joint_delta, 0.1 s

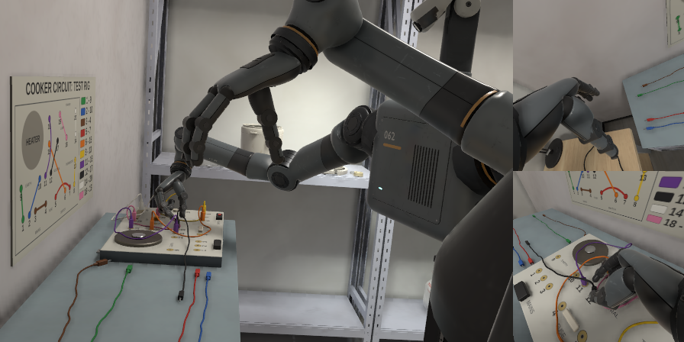R joints 17 54 34 53 74 -103 -29, 433 -610 73, -20 56 -80, 98 15 -14, 7, tips 17 30 123, 25 63 125, 6 44 75, -13 40 67. L joints 64 71 -31 124 71 -97 60, 547 183 372, 0 0 -100, -100 0 0, 96, tips 17 13 122, 29 -106 123, 6 -107 125, -18 -107 121. Torso joints 689. Base. Camera 769 811 468, -37 -91 -17, -93 36 8

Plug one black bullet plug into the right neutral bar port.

R500499499498499502499500t500500500i500501500m500500500r500500500 B500500500
